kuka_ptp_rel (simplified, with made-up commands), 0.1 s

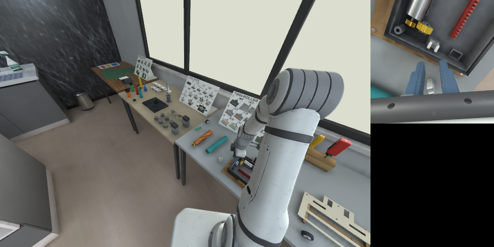R joints 12 26 126 -1 28 85, 468 -90 77, 0 -1 -100, -99 12 0, 22. Torso joints 496. Base. Camera 7 160 735, 74 9 -66, 12 -99 0

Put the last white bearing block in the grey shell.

PTP_REL {A1 -0.21, A2 -0.03, A3 -0.08, A4 0.50, A5 0.18, A6 -4.17}
GRIP(23.3)
